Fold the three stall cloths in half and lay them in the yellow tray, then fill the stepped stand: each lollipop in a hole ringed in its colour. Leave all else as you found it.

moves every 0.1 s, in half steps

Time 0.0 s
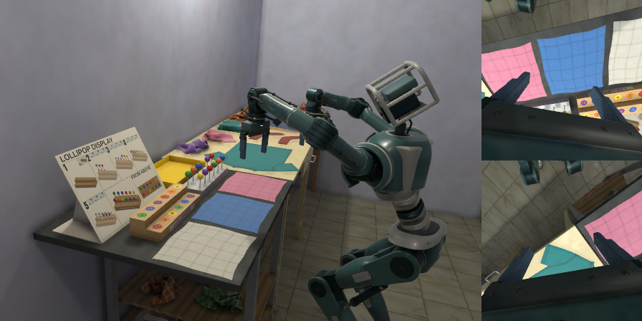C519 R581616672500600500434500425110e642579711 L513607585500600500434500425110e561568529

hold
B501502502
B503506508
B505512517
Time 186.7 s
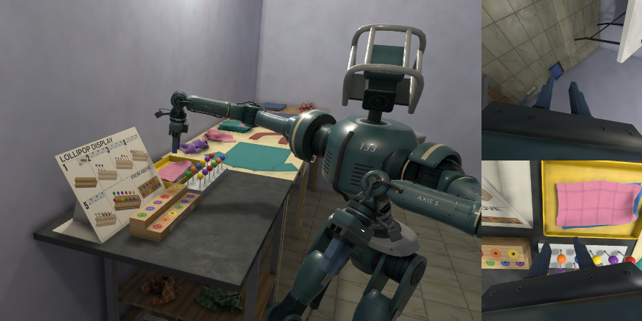C519 R435622630494600505499495600040e512579632 L551619427454582467433443452028e638576401

R506492476503480499500
R510494478503482499500
R511496479503482499500e498556492
R512500482501482498500e500558491
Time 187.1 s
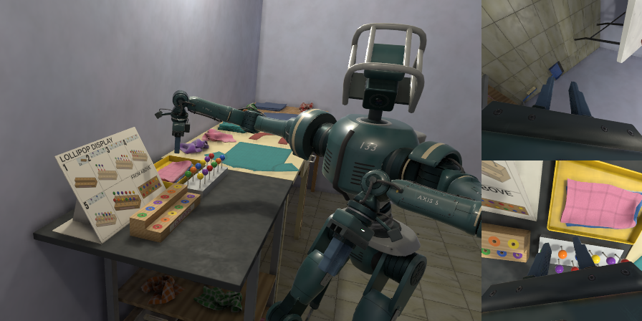C519 R437621625493600506485493599040e512586632 L551619427453582467433443452028e638576401

R514502478501482498500e501540494
R519506483502484496500e507528499
R519508485499484497500e505528498
R520512484497484496500
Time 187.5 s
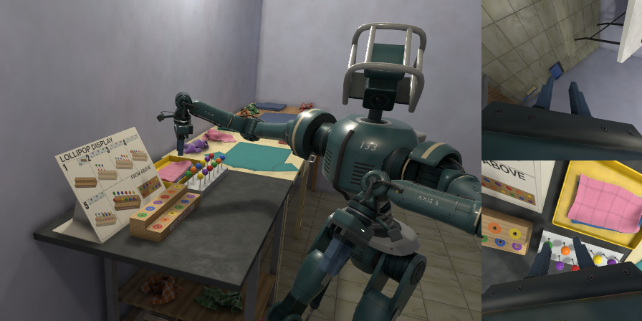C519 R441622621494600506472493596040e513594631 L551619427453582467433443452028e638575401

R520512484497486496500
R520512484497488496500
R520516484498488495500
R518516485497488496500
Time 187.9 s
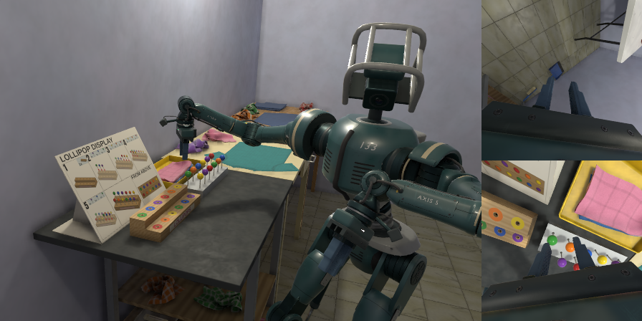C519 R445625618497600504463495593040e515599631 L551619427453582467433443452028e638575401

R518514485497490496500
R517512486497490496500
R514512487497492496500
R513512489497492496500
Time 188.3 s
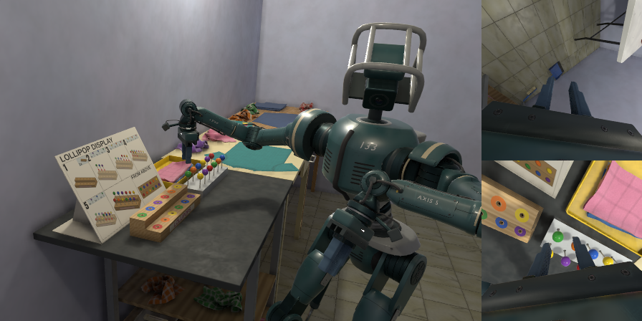C519 R448628615499600502456498590040e516602630 L551619427453582467433443452028e638575401

R510510490496494498500
R509508491498496499500
R506506494498496499500
hold
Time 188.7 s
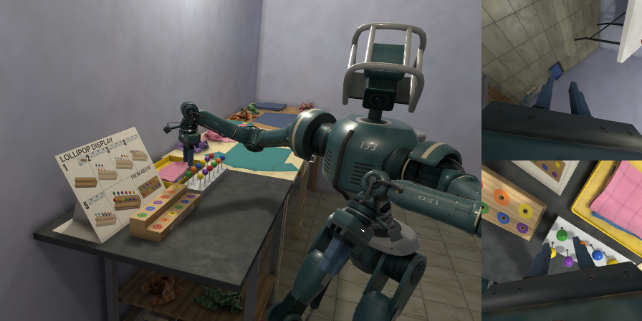C519 R450630613500600500453500588040e517605630 L551619427453582467433443452028e638575401

R501502498
hold
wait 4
R501500503
hold
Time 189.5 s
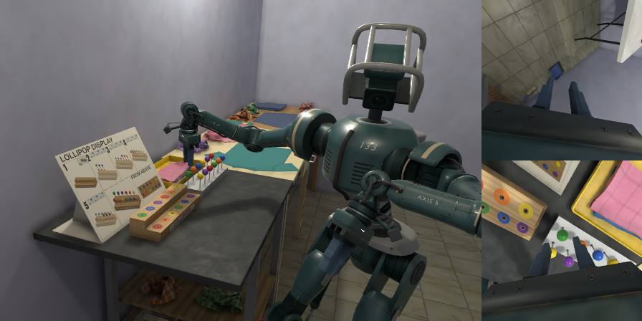C519 R450630613500600500453500588040e517605630 L551619427453582467433443452028e638575401

hold
hold
R502508501501500498500e504496505
R502518501e509492509
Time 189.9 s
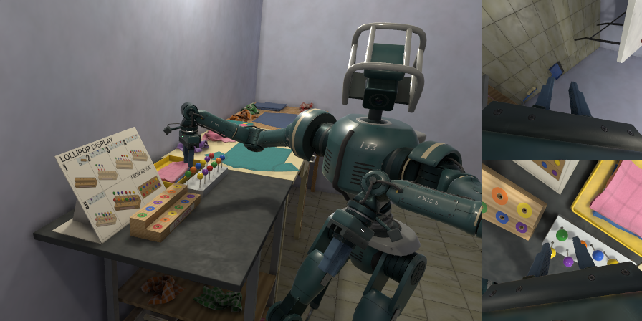C519 R451631613500600500453500588040e518605631 L551619427453582467433443452028e638575401

R502528501e512494511
R500536500e512494511
R500538500e512494511
R500538500e510492510
